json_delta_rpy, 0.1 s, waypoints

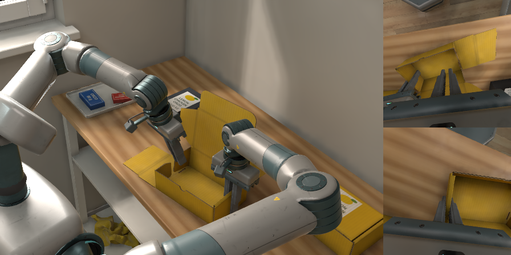R 608 -113 15, 0 0 -100, -1 100 0, 9. L 580 64 109, 31 -12 -94, 21 98 -6, 11. Base. Camera -234 -704 1034, 60 54 -59, 68 -73 3

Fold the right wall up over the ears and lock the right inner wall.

{"right": {"position": {"x": 1.4, "y": -1.8, "z": -5.9}, "rotation": {"roll": -0.2, "pitch": -0.2, "yaw": -0.2}, "grip": 0.06}, "left": {"position": {"x": -15.1, "y": -27.8, "z": 0.0}, "rotation": {"roll": -3.5, "pitch": -13.4, "yaw": -8.2}, "grip": 0.00}, "base": {"forward": 0.3, "left": 0.0, "turn_left": 0.0}}
